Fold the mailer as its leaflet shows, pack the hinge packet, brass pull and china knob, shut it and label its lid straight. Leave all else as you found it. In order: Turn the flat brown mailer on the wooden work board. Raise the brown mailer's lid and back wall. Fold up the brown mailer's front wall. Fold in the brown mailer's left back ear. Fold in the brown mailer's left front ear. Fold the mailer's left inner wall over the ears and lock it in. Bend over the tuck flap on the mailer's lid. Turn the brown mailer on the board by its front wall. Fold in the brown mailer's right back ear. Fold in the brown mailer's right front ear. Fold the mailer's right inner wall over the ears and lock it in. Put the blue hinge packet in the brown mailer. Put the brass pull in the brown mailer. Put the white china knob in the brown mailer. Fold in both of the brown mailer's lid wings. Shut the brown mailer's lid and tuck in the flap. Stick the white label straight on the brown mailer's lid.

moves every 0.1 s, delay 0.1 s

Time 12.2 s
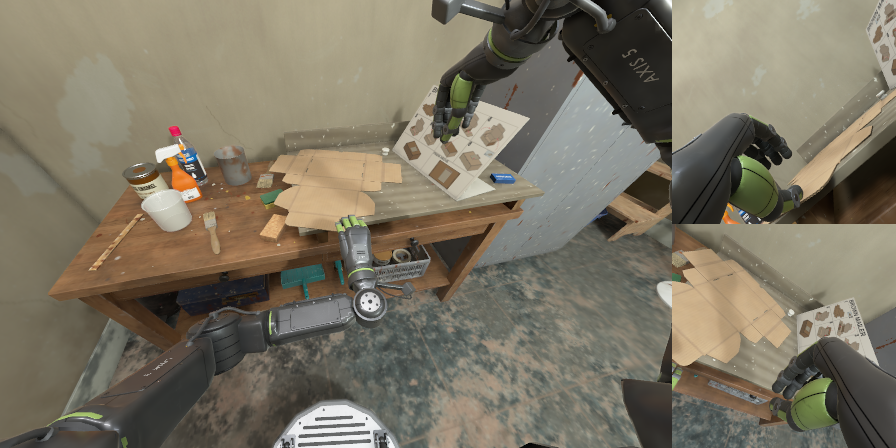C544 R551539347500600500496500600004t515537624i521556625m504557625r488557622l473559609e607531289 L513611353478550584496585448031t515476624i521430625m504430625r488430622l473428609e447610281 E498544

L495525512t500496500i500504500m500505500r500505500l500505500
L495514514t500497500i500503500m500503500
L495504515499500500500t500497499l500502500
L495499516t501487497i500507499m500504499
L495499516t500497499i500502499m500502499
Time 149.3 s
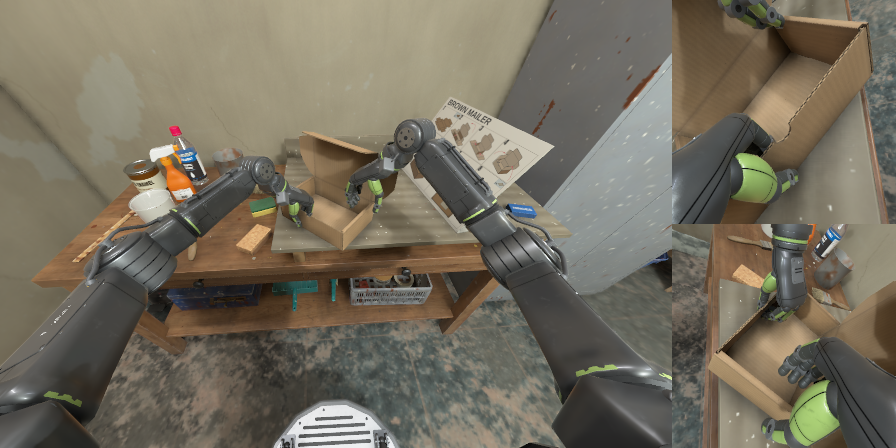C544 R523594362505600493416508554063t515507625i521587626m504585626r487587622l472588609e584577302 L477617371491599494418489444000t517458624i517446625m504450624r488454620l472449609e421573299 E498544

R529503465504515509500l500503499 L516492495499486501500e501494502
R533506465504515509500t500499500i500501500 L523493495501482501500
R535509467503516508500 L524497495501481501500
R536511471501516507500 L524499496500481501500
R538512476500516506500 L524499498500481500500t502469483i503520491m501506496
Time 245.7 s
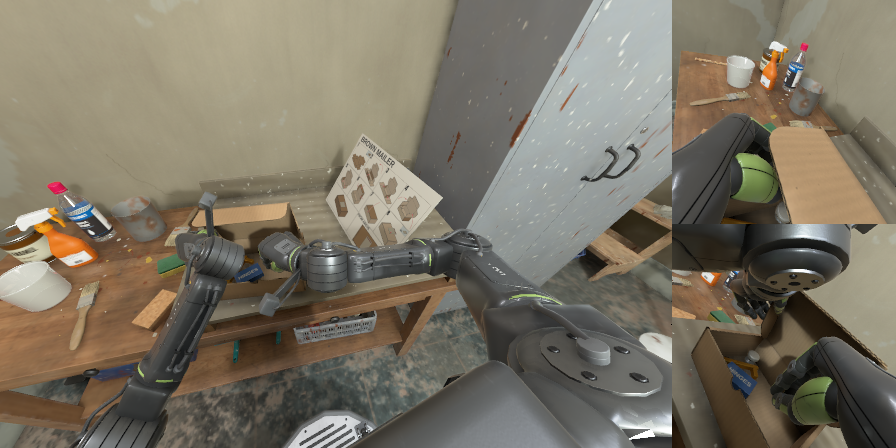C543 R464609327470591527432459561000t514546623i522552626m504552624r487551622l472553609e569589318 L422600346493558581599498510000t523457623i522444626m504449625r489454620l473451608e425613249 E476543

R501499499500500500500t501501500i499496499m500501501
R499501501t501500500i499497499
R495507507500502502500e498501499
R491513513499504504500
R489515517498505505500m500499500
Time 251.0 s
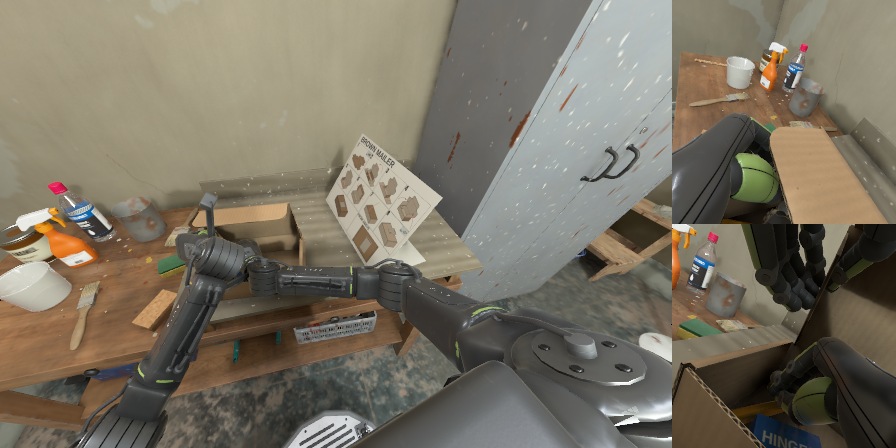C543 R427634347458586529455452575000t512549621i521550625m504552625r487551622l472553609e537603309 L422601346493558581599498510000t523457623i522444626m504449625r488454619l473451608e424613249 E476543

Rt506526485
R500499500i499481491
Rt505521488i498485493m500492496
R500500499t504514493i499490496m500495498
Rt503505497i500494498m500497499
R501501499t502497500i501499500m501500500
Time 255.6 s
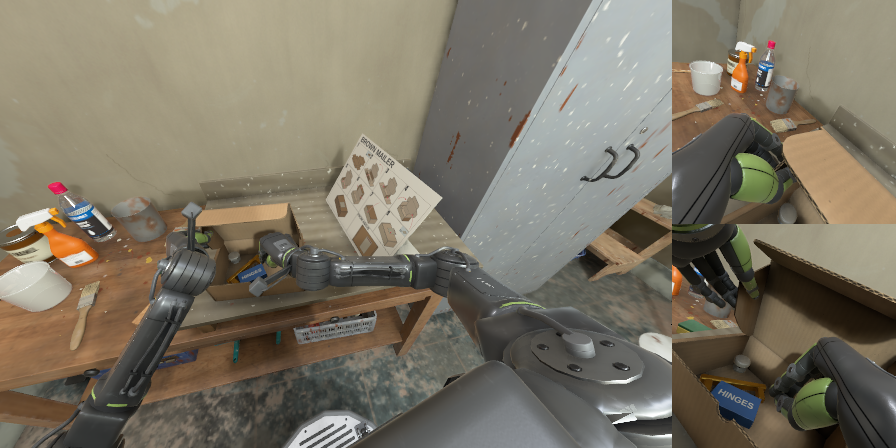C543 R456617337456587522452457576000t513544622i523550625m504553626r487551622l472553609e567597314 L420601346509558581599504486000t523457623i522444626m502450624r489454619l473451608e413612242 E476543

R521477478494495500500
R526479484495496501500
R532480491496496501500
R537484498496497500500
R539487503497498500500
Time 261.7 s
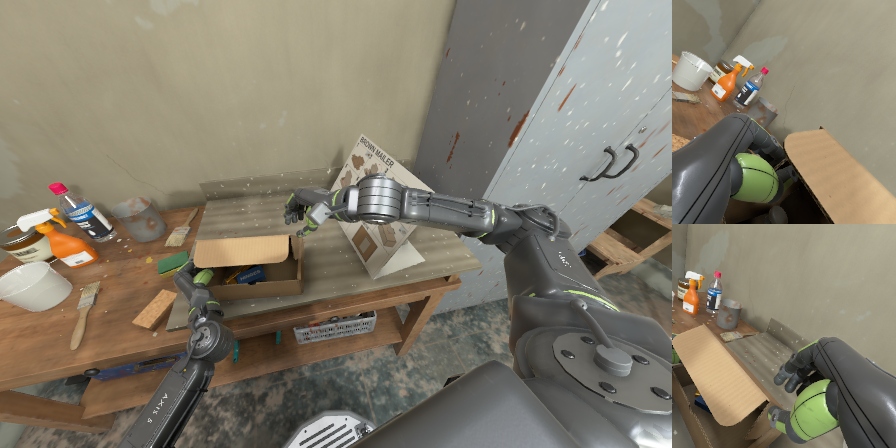C543 R475583336453588506445466576023t514527624i522566626m504566625r487566621l473568609e586571319 L420611338507511599598516491000t523457623i518445626m505448625r488454619l473451609e417623217 E476543

R460496493500501500500i499500500
R460499494
R460502494500501500500e456505510 Li499517493m500509495
R460505495e459504507
R470504496
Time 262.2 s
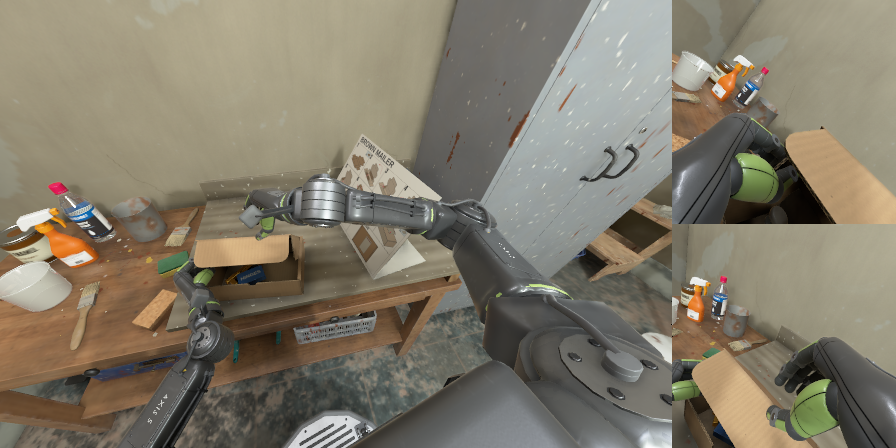C543 R454584333454588506446466577023t515528625i521566626m504566625r487566621l473568609e561575326 L420611338507511599598516491000t523457623i521444627m504448625r488454619l474451609e418623217 E476543

R486502498
R498500499 Lm501510495l494500500
hold
hold
Lm500509496
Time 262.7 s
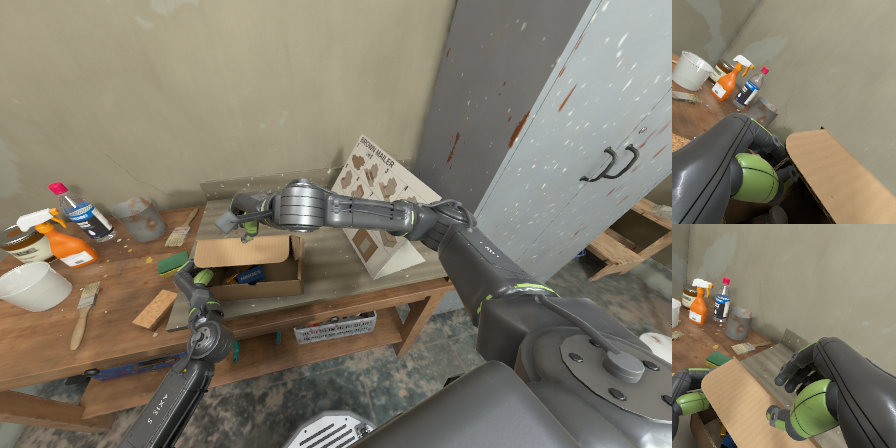C543 R450585333454588507446466577023t515528625i521566626m504566625r487566621l473568609e558576326 L420611338507511599598516491000t523457623i521444626m505448625r488454619l474451608e418623217 E476543

hold
R501499500
hold
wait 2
R491506501 L499499500499500499500i499516494m500510495r501503499l493500501
R484512503 L500498501497500498500
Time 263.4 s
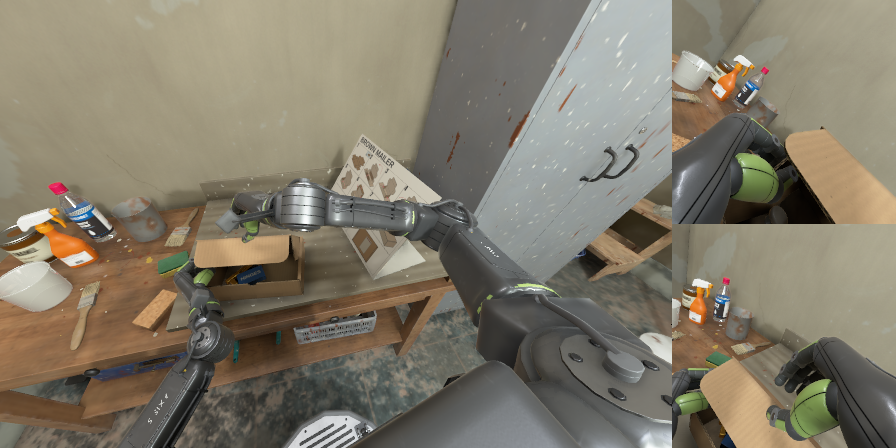C543 R450585333453588507446466577023t515528625i521566626m504566625r487566621l473568609e557576326 L420611338507511599598516491000t523457623i521444626m504448625r488454619l473450609e417623217 E476543

R487514503 L499496501497500498500
R495513503 L499496501497500499500t499473486i499512495m501508496r500502499l498501500
R500508502 Lt500490496i500504499m501503499r500501499l500501500
Lt500501500i500499500m500499500r500499500l502499500
Lt500503500i500497500m500496500r500497500l501495500
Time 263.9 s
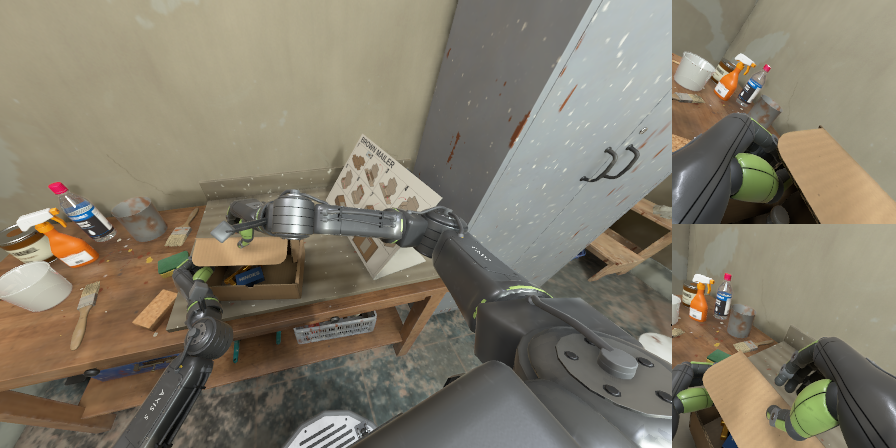C543 R446591335453588506446466577023t516528625i521566626m504566625r487566621l473568609e555579325 L420610338507516598598515491000t523457623i521443627m503448625r488454619l471450610e417623218 E476543

Lt500505500i500495500m500495500r500496500l501495500
Lt496513500i500488499m500486500r499486501l500488500
Rt498500500 L501498500t494510501i500491498m501490500r499486502l500487500
Lt494507501i500496499r500488502l500491499
Lt495502501i500502500r500490501l500495499
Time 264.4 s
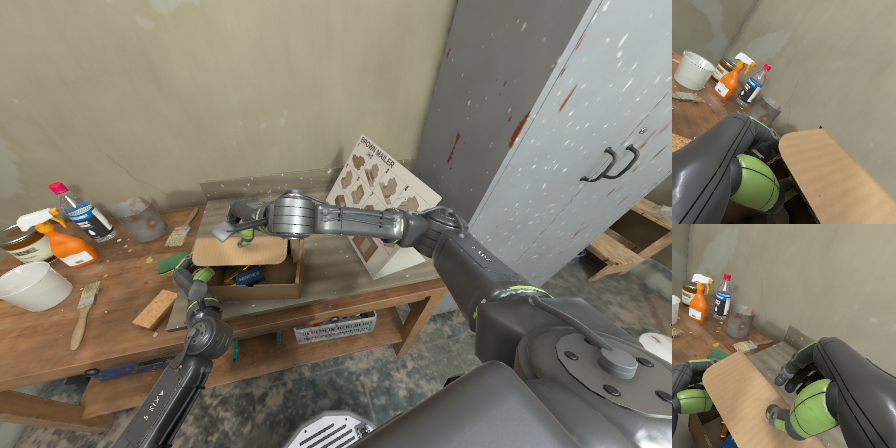C543 R446591335454588506446466577022t516528624i521566626m504566625r487566621l473568609e555579325 L421610338507516599599514491020t519469624i521433625m504436625r488439621l472436610e417623218 E476543

Rt498499500 Lr500496501
L500499498r500499500l500499500
L499498492r500502500
L499497485
L500498480
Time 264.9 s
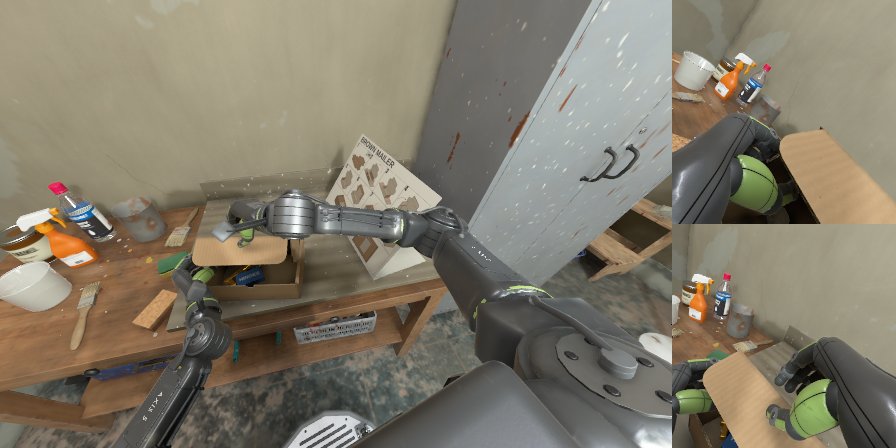C543 R446591335454588506446466577022t516528624i521566626m504566625r487566621l473568609e555579325 L420610336507516598599514491020t515471625i521436626m504435625r488435621l472433609e416623215 E476543

Rt498499500 L500499476
L501499476500500500500e493498480
Rt498498500 L501499478e492497482
L501499486
Rt498498500
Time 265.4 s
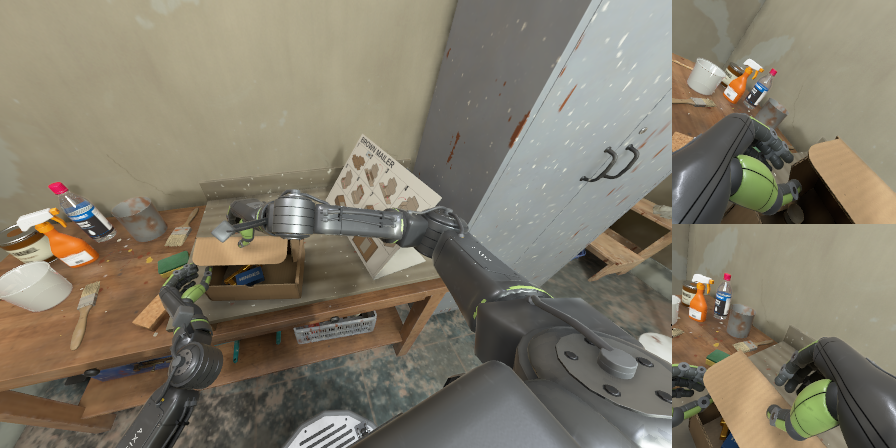C543 R446591335454588506446466577022t515528624i521566626m504566625r487566621l473568609e555579325 L420610325507516598599514490020t515470625i521436626m504435625r488435621l472433609e414622206 E476543

hold
hold
hold
hold
L502499500
hold
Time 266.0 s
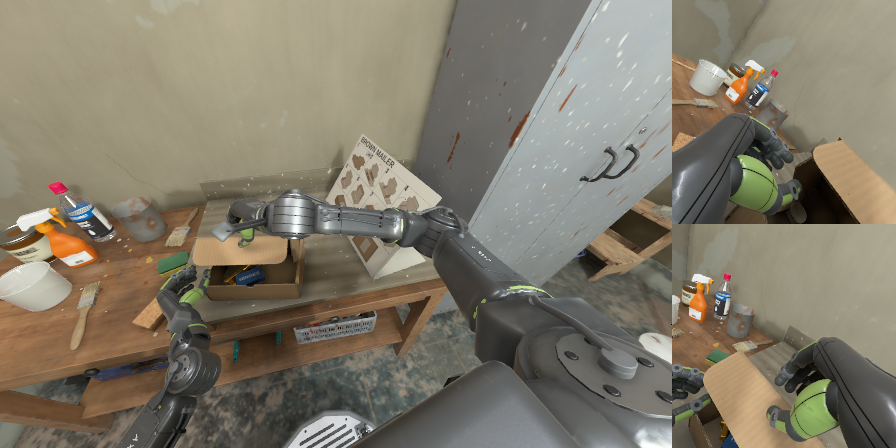C543 R446591335454588506446466577023t515527624i521566626m504566625r487566621l473568609e555579325 L420610324507516598599514491020t515470625i521436626m504435625r488435621l472433609e414622206 E476543

hold
hold
L484499497
L468498497499501500500t500495500i500506500m500505500r500504500l500505500
L465493508497505500500
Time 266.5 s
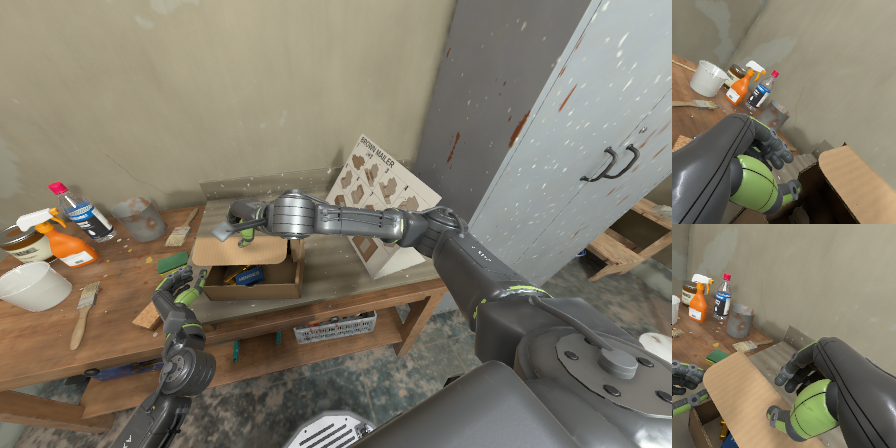C543 R446591335453588506446466577023t515527624i521566626m504566625r487566621l473568609e555579325 L413610324508517598598514490018t515470625i521437626m504436625r488436621l472434609e410620204 E476543

L470486521495510500500t500495500i500507500m500505500r500504500l500505500e463474512
Rt499500500 L479482530492513501500t500496500m500505500r500504500l500504500e460468522
L487481535491515501500t500492497i500505498m500502499r500504500l500503500e463465528
Rt500500501 L495481536490515501500t500498500i500501500m500502500
R501499499t501500500 L500482535489515502500m500501500
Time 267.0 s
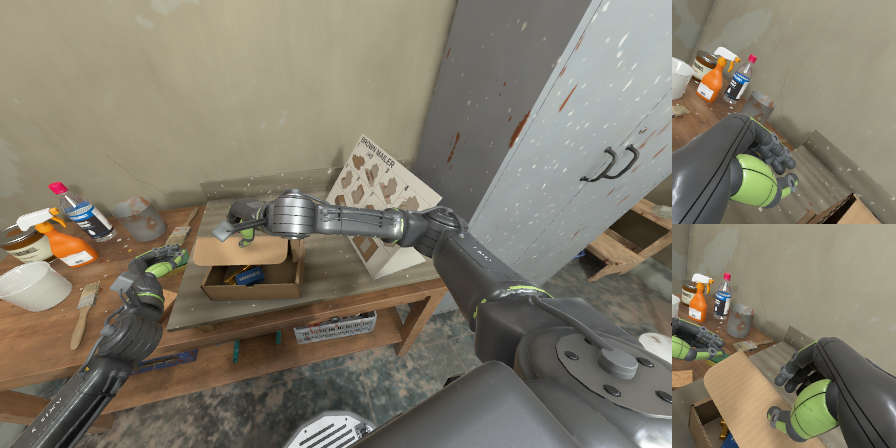C543 R446591335454588506446466577023t514527624i521566626m504566625r487566621l473568609e555579325 L404602340530530590593512465002t516461623i521445625m504443625r488442621l472441609e391603216 E476543

L505486532488515502500
L509488531488515502500
L514491530488514502500
L518493529487513503500
L523496527487513503500
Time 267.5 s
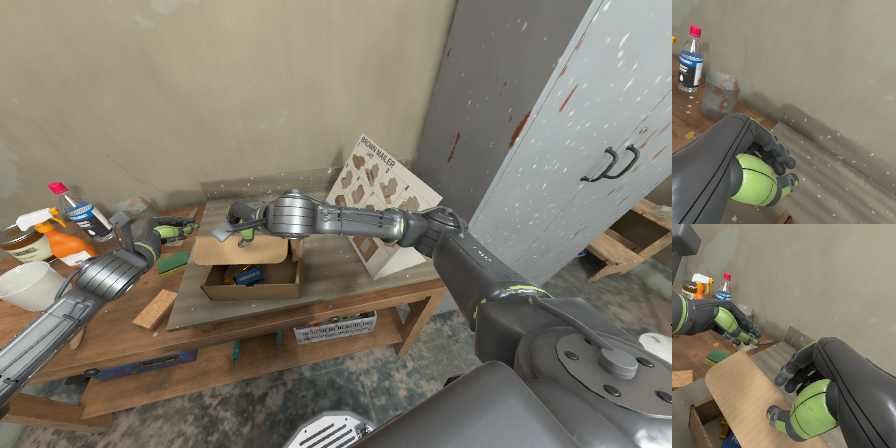C543 R446591335454588507446466577023t515528624i521566626m504566625r487566621l473568609e555579325 L410597357551550570580505440005t515463625i521444626m504444625r488443621l472441609e384584234 E476543

L525499525487513503500
Rt500500501 L527503523487513503500e510471538
L528505521486512503500e515475538
L528509519486512503500e521483537
L530514517486512503500
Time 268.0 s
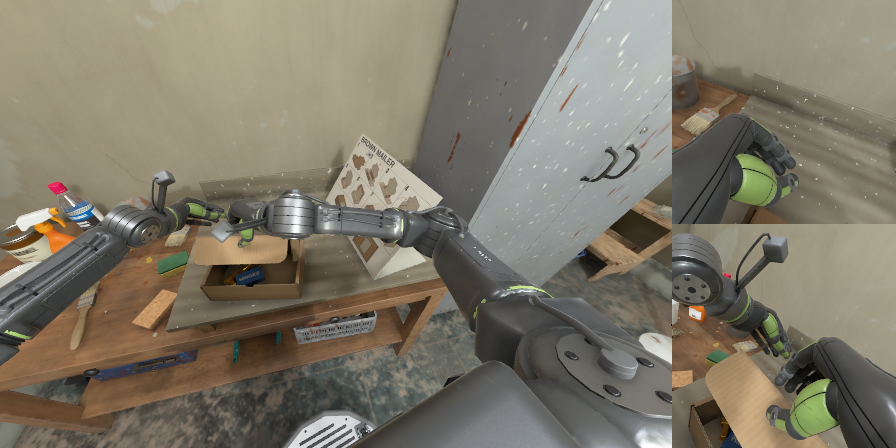C543 R446591334454588507446466577022t515528625i521566626m504566625r487566621l473568609e555579325 L425600368561567542563491423005t515463625i521444626m504444625r488443621l472441609e391571254 E476543

L528519515486512503500
Rt500500499 L526524513486511503500
L521529510486511502500
L517533506486511502500
Rt499499500 L514532500488509501500
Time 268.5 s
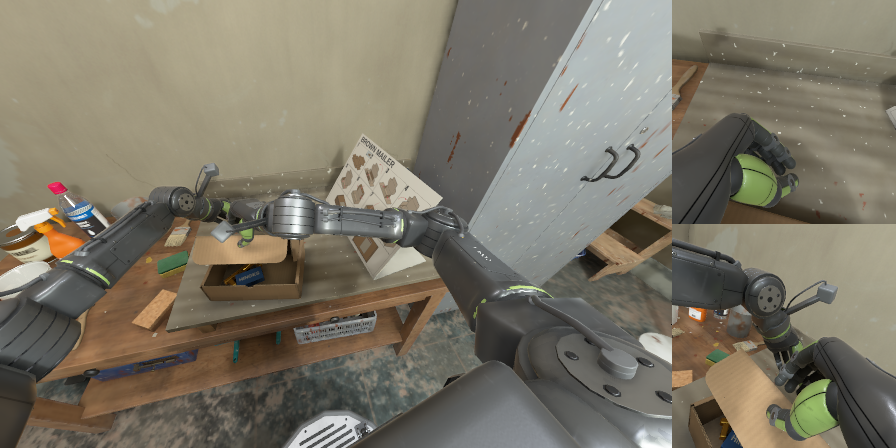C543 R446591334454588506446466577022t516529624i521566626m504566625r487566621l473568609e555579325 L437615374564577508546471416005t515463625i521444626m504444625r488443621l472441609e411570272 E476543

L512528495491507501500
L510517491
L512507488
L511503487500500500500
Rt498498500 L512502488
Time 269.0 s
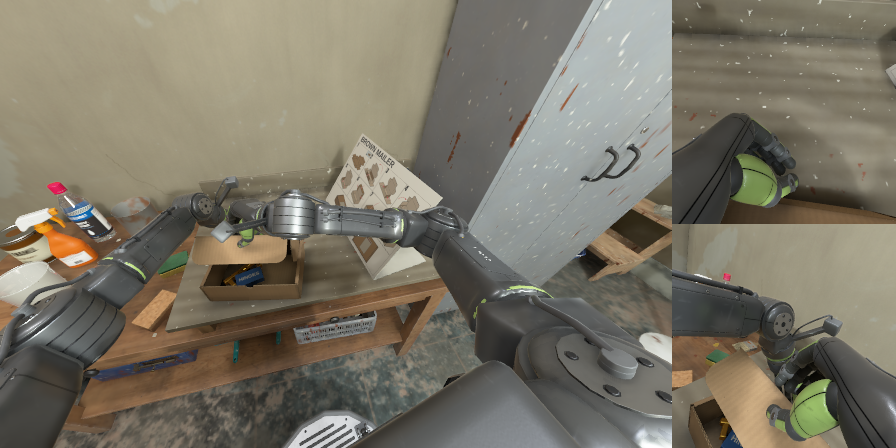C543 R446591334454588506446466577022t515528624i521566626m504566625r487566621l473568609e555579325 L444624370563577498540464416005t515463625i521444626m504444625r488443621l472441609e414574273 E476543

L508500492
hold
hold
hold
R499505494502504500500t499492501i500506500m500506500r500506500l500506500
R497511490504508501500t499491501
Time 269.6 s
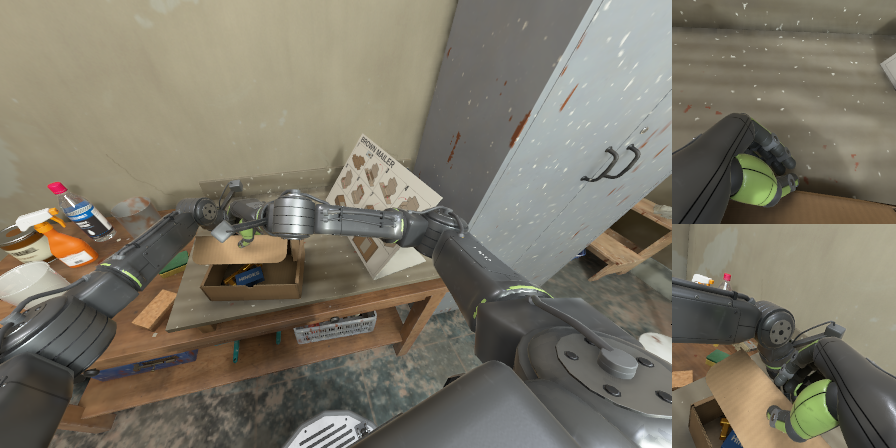C543 R446591334453588507447466577023t515527624i521566626m504566625r487566621l473569609e554580324 L446625368563577497540464416004t516463625i521444626m504444625r488443621l472441609e413574272 E476543

R497513490508510502500t499491500
R499512494512511502500t500496500i500501500m500501500r500501500l500500499e488515494
R500512496514511502500i500499500m500499500r500499500l500499500e488514493
R501512497514512502500t500501500e486515492 Lt499500500
R501512498514512501500t500502500
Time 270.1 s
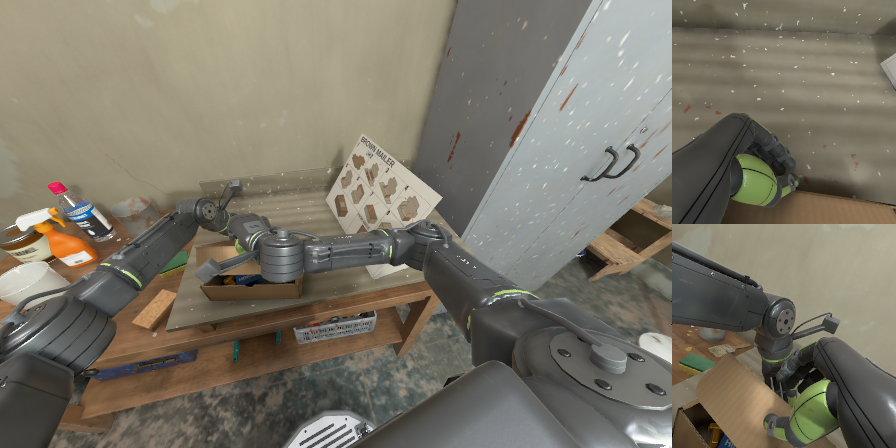C543 R445598332454583532464449578037t515518625i521571626m504571625r487571621l473573609e547588321 L446625368563577497540464416004t516463625i521444626m504444625r488443621l472441609e413574272 E476543

R501512499514512500500t499503500
R500513500514512500500t499504500
R500512500514512500500
R501507500509507499500t498503500
R501503500
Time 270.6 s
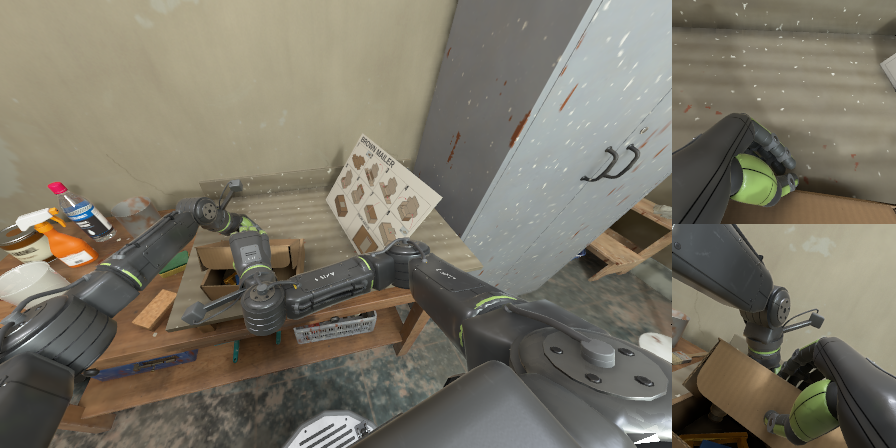C543 R446603332464571560480431570033t515523624i521571626m504570625r487571621l473573609e539595316 L446625368563577498540464416004t515462624i521444626m504444625r488443621l472441609e413574272 E476543

R501501501501501500500
Rt499501500
Ri500499500
R501502501501501499500t499503500i500498500r500496500l500495500 Lt499501499
R501508500504504499500t499502500m500499500r500499500l500499500
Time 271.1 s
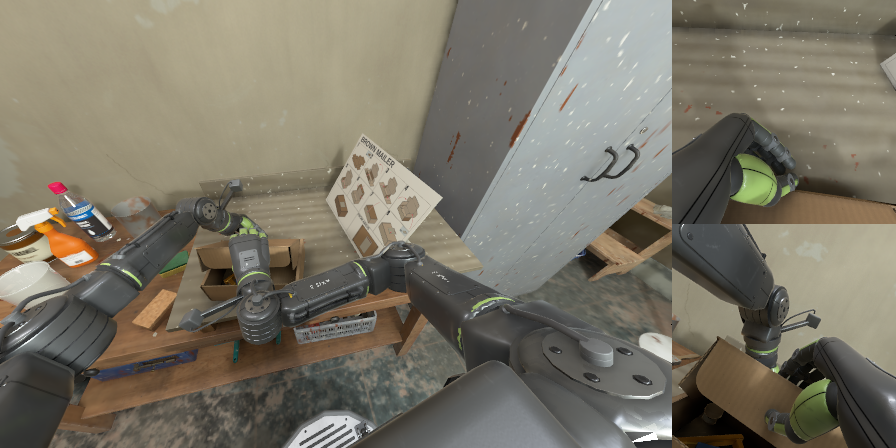C543 R446603332464570561481430569032t515523625i521571626m504570625r487571621l473573609e539595316 L446625368563577497540464416004t515462624i521444626m504444625r488443621l472441609e413574272 E476543

R500515498508506500500 Lt499502500
R500519496509505500500i500497499e492508492
R501518495508503500500t499498499i500499499m500501500r500502500l500502500 Lt499503501
R501518495506501501500
R501517496504501501500 Lt498503501
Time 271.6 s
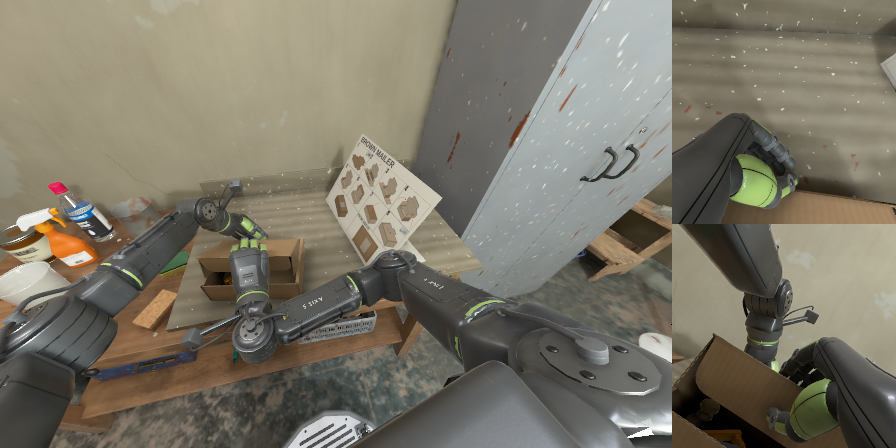C543 R446610330469562572486422561030t515524624i521570625m504570625r487570621l473572609e535600312 L446625368563577498540464416003t516462624i521444626m504444625r488443621l472441609e413574272 E476543

R501510498t499498500 Lt498503501
hold
Rt500499501i500501501m500499500r500497500l500497500 Lt498503501
Rt501504500i500499500m500498499r500495500l500495500
R502500501499500499500t501505500r500497500l500497500 Lt498503501
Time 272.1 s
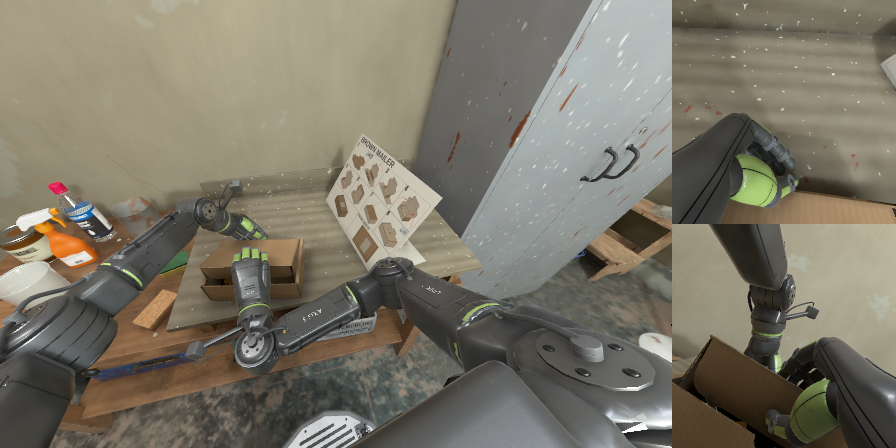C543 R446614329468560574487420559033t515522624i521571625m504570625r487570622l473572609e535601311 L446625368563577497540464416004t515462624i521444626m504444625r488443621l472441609e413574272 E476543

R503499497493500496500t500501500m501500500r500501500l500501500
R505498493487501493500t499498500i500500499m500501501r500504500l500504500
R505498490484502493500t499496500i500502500m500503501r500505500l500506500e496498501
R504498490483501493500t498496500i500503500m499504500r500506500l500507500e495497501
R503500492483500494500m500502499e496499500 Lt501499499
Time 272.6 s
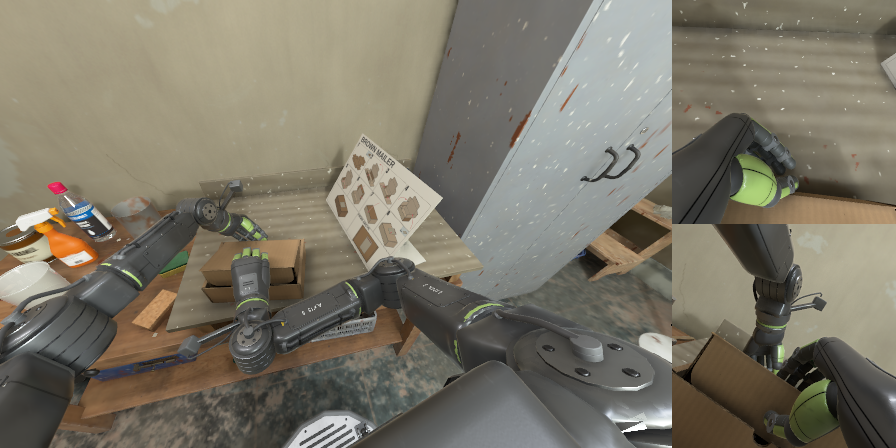C543 R448614325476576561481435574040t516519624i521574625m504574626r487573622l473574609e534600311 L446625368563577497540464416006t514465625i521444626m504444625r488443621l472441609e413574272 E476543

R502505494484500495500t499499499e498502498 Lt501498499
R501511495488500496500t500500499e499504496
R501514495492500498500e501505496
R501517496495500499500e502506496
R501516497496500499500m500497499
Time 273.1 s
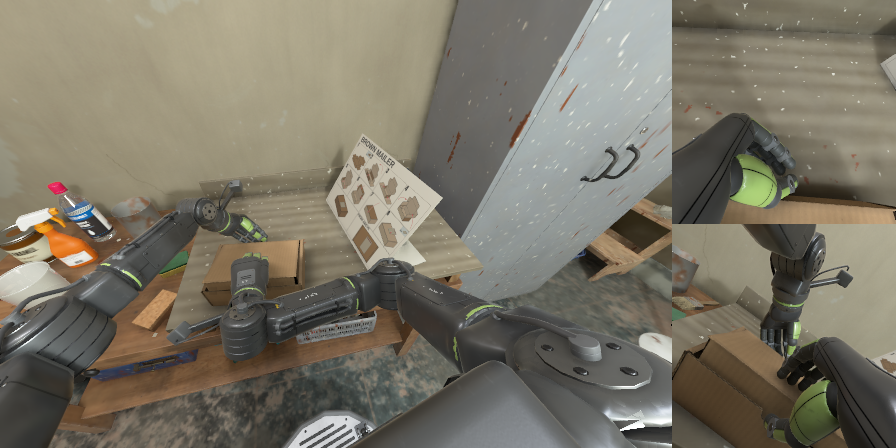C543 R448620322482589541477455586043t515518623i521575625m504578626r487576622l473578609e534602309 L446625368563577497540464416005t514463624i521444626m504444625r488443621l472441609e413574272 E476543

R500509498
L501499499
Rm500497500
hold
R501498499m500496500 L500497499
R501488497 L497488503
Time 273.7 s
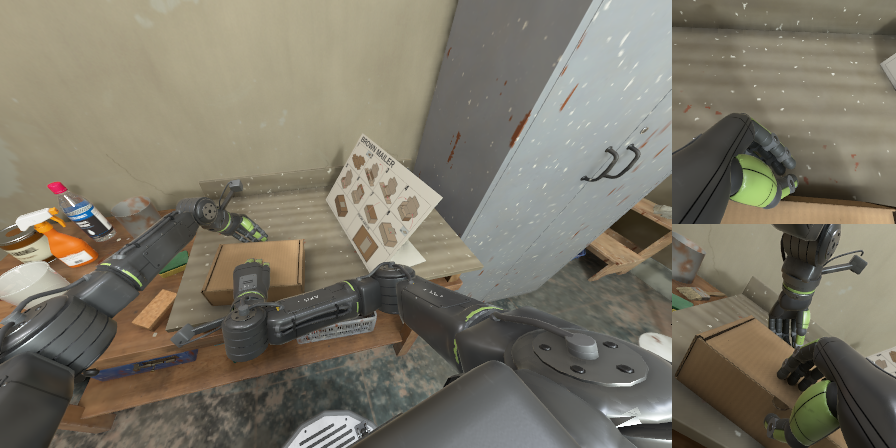C543 R448623322482590539476457587042t515518623i521575625m504576625r487576622l473578609e534603308 L446625368563577497540464416005t514463624i521444626m504444625r488443621l472441609e413574272 E476543

R501477496t500504501i500496500m500494500r500496500l500497500 L493478506e504484507
R502471497501496496500m500497500 L490468504501502501500
R503469499502492492500t500500501i499500500m501500500l500496500 L486464499503504501500
R505471500503489490500t501507499i500497499m500498499 L485472492507509502500
R505474501503487488500t500499500i500501500m500501500e503477517 L486484488510513503500
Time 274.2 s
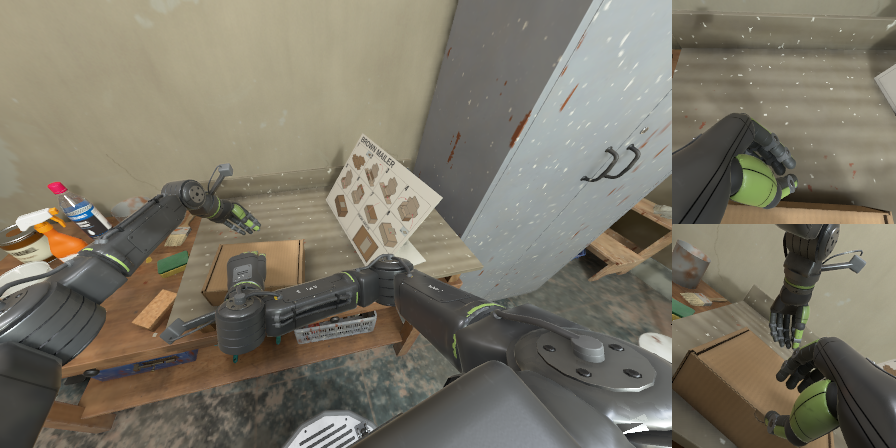C543 R449611321486591540466458584036t515521624i521573625m504571625r487572622l473575609e532597313 L440611370562578497537468413005t514463624i521444626m504444625r488443621l472441609e409567271 E476543

R505476502503487487500t500506499i500497500m500498500e503475517 L488492486511515503500
R505476503503487487500t501509499i500495500m500498500 L490494486511516503500
R506478502503487487500t501511498i500494499m500497499 L490495486511515503500
R506480502503487487500t500496501i500502500m500502500 L490496486511515503500
R506482502503486487500i500504501 L490496486511515503500
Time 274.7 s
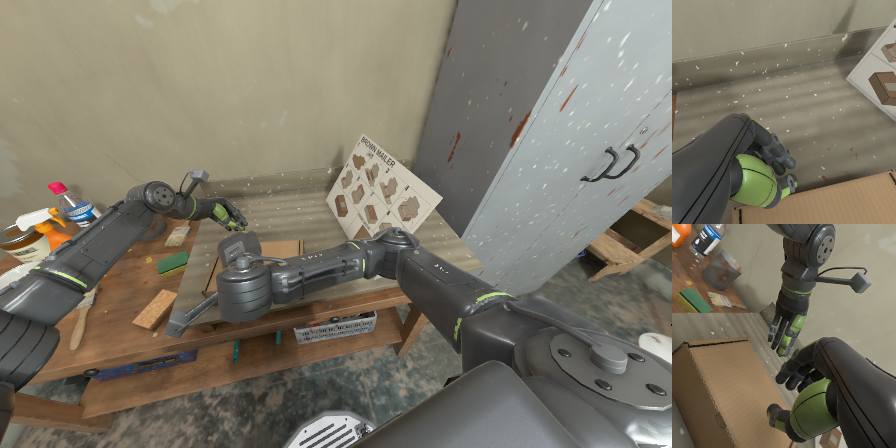C543 R453599322499590543437466570020t516532623i521567624m504568624r487572622l473574609e534584321 L433608363556583497511489401005t514463624i521444626m504444625r488443621l472441609e399571263 E476543

R506483502503486487500 L491496486510515503500
R506485502503487487500 L490495486510515503500
R506486502503487487500 L490495486511516503500
R506487501503487487500 L490496486511516503500
R506488501503487487500 L491496486510515503500
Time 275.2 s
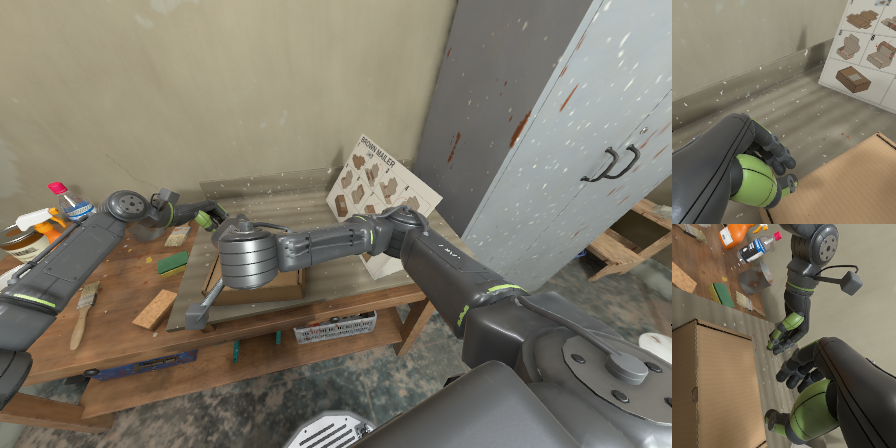C543 R456590324509586550415481548033t515523624i521571626m504571625r487572622l473574609e537574325 L427606356551586499482509402005t514463624i521444626m504444625r488443621l472441609e395575257 E476543

R506489502502486487500 L490496486511515503500
R506489502502486488500 L490496486511515503500
R506489502503487488500 L490496486511516503500
R507489502503487487500e506481505 L491496486510516503500
R507489502503487487500 L491496486510515503500
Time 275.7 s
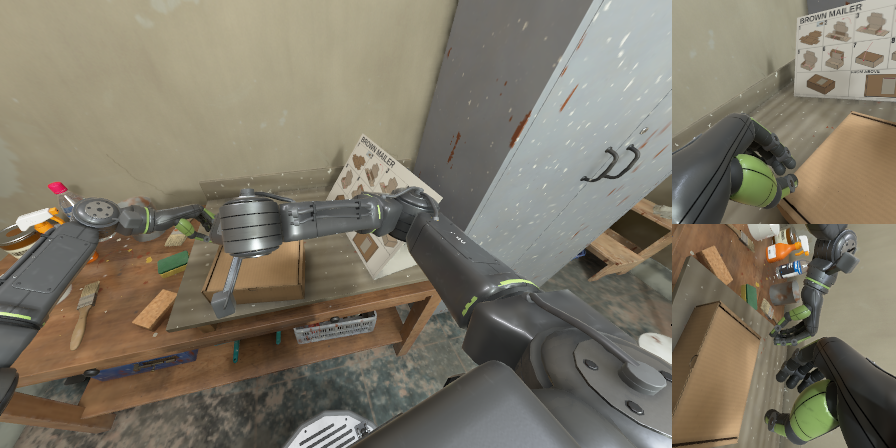C543 R459585326516580557403502524033t515523624i521571626m504571625r487572622l473574609e539565328 L421605349546589503454526415005t514463624i521444626m504444625r488443621l472441609e393578253 E476543

R507490502503487487500 L490495486511515504500
R507490501503486487500 L490495486511516504500
R506490501503486487500 L490496486511515503500
R506490502503487487500 L491496486511515503500
R507491502503487487500 L491496487510514503500
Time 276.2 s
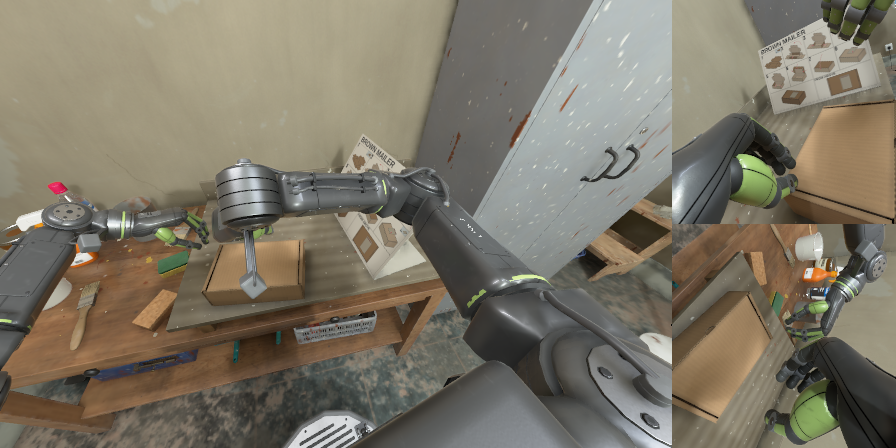C543 R462579327519572567403526499033t515523624i521571626m504571625r487572622l473574609e541557329 L415603342542590509431538438005t514463624i521444626m504444625r488443621l472441609e392578252 E476543

R508491502503487487500 L495497492506509502500
R507491502503487487500
R507492501503487487500 L502498499
R507492501502487488500
R505494500501492493500
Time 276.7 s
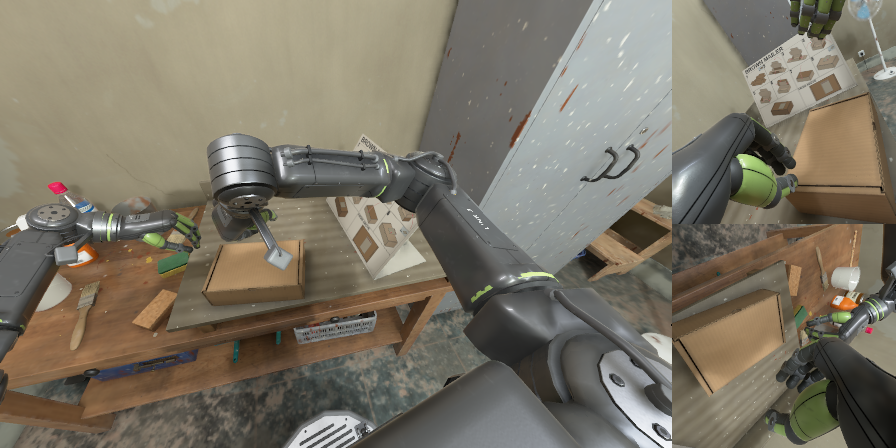C543 R465575329518563575416550478033t515523624i521571626m504571625r487572622l473574609e541550329 L413602339541590511424541449005t514463624i521444626m504444625r488443621l472441609e392577252 E476543

hold
hold
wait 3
R502499499 L502499498
hold
L502498499
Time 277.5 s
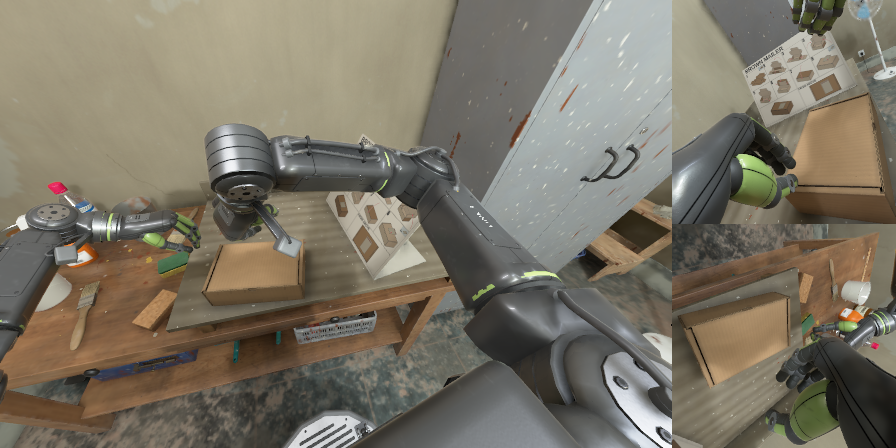C543 R466574329517562576419553475033t515523624i521571626m504571625r487572622l473574609e541550329 L413603339541591511424541449005t514463624i521444626m504444625r488443621l472441609e392577252 E476543

R502499500
hold
B500499500
B500493501
L502499499 B499481502
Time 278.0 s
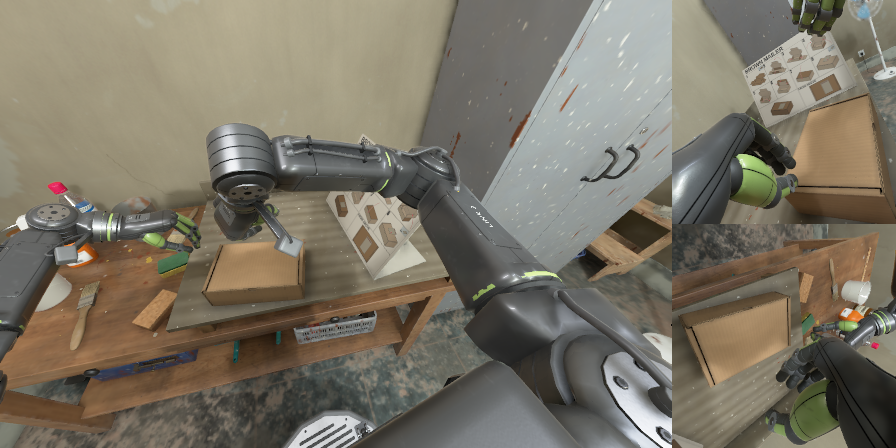C543 R466574329517562576419553475033t515523624i521571626m504571625r487572622l473574609e543550330 L413602339541590511424541449005t514463624i521444626m504444625r488443621l472441609e393577253 E476543

B498466503
B497454504
B497447505
B497444506
B497443506
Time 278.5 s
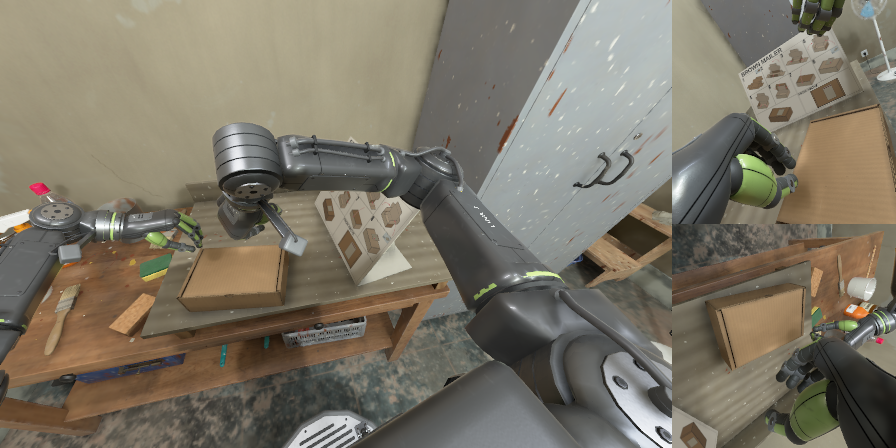C543 R467574330517563576419552475033t515523624i521571626m504571625r487572622l473574609e545550331 L414602339541591511424540449005t514463624i521444626m504444625r488443621l472441609e395577253 E476543

B497447506
B498454505
B498465504
B499478502
B500491500
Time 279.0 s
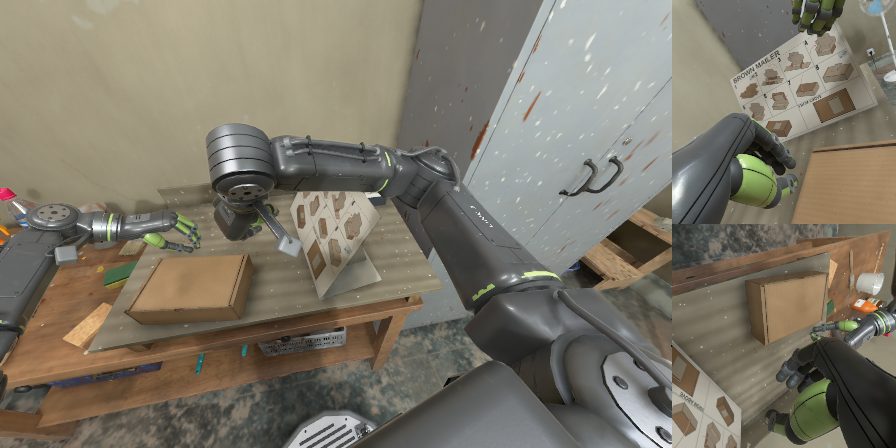C543 R465574329517563576419552475033t515523624i521571626m504571625r487572622l473574609e540550329 L412602339540591511424540449005t514463624i521444626m504444625r488443621l472441609e391577252 E476543

R495499496
hold
hold
hold
hold
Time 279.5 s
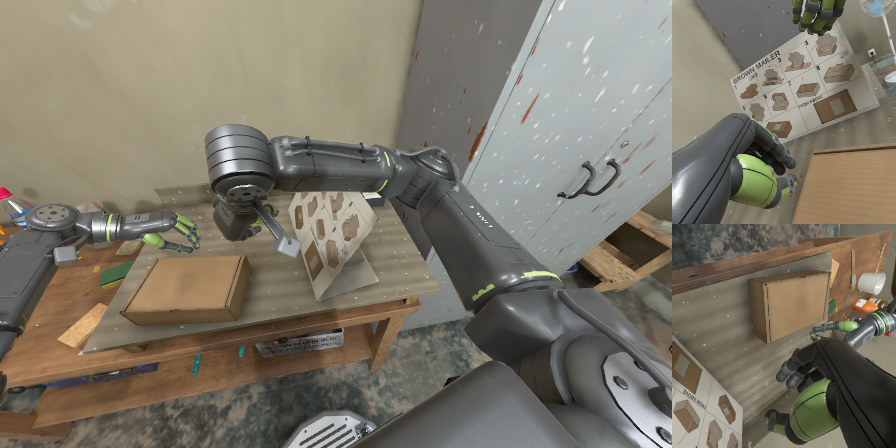C543 R466574329517562576419553475033t515523624i521571626m504571625r487572622l473574609e543550329 L413603339541590511424541449005t514463624i521444626m504444625r488443621l472441609e393577252 E476543

hold
hold
hold
R518492510500498499500
R537484520500497498500
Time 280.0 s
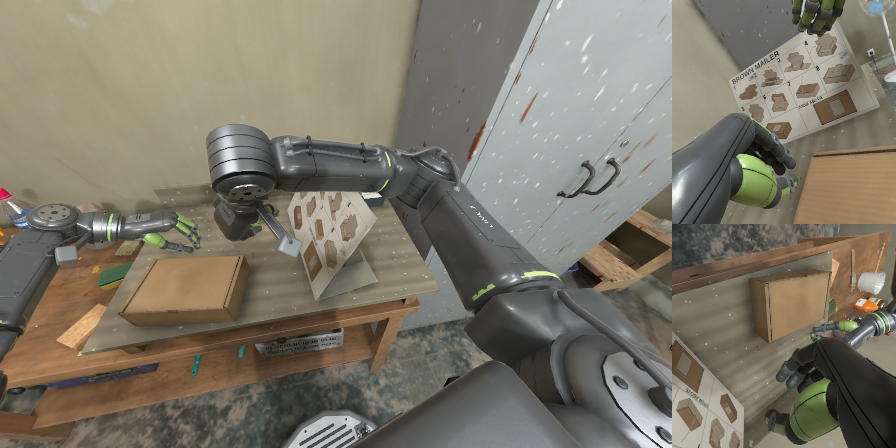C543 R467574330517562576419553474033t515523624i521571626m504571625r487572622l473574609e545549330 L413602339541591511424541449005t514463624i521444626m504444625r488443621l472441609e392577252 E476543

R546481524499496497500
R546481524499495496500
R545482523500494495500 L502499499
R544483521500494494500
R544484521500494494500
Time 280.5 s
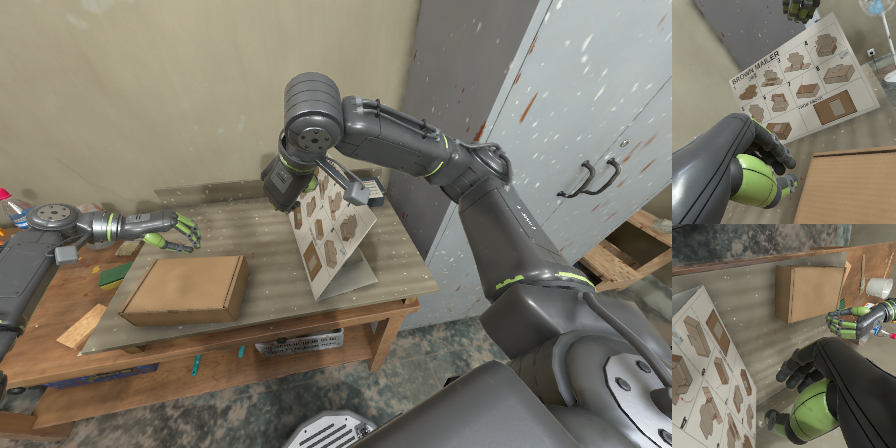C543 R490564343514562577426558466033t515523624i521571626m504571625r487572622l473574609e568547328 L413602339541591511424541449005t514463624i521444626m504444625r488443621l472441609e391577252 E476543

R545485521500493493500
R546488522500492492500
R546492523500491492500
R545497524501490490500
R544502526501489489500
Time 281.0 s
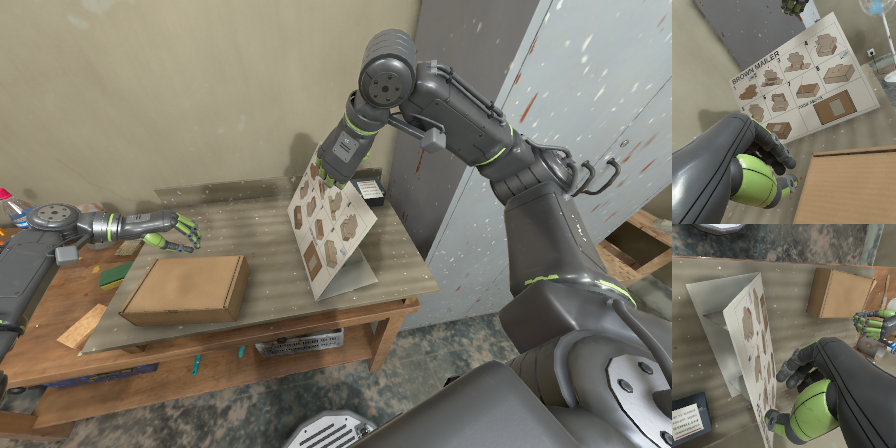C543 R515558356510560579441567456033t515523624i521571626m504571625r487572622l473574609e587547321 L413602339541591511424541449005t514463624i521444626m504444625r488443621l472441609e392577252 E476543

R540509527502488488500
R537516528503487488500
R531524529504487488500
R527530530504487487500e513508492
R521534529504487488500e509506494
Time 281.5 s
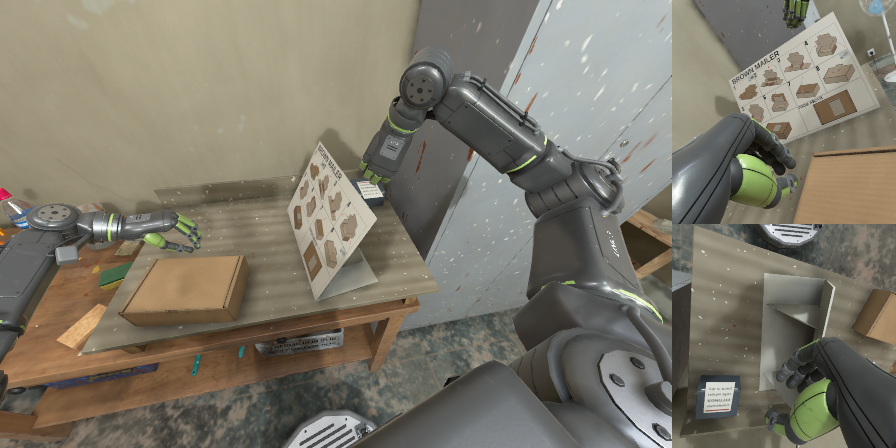C543 R534567372503555583468580449033t515523624i521571626m504571625r487572622l473574609e597551315 L413602339541591511424541449005t514463624i521444626m504444625r488443621l472441609e391577252 E476543

R516537528504487489500e505509496
R511540526504488490500
R508541526504489491500
R505542525504490491500
R503543524505491492500
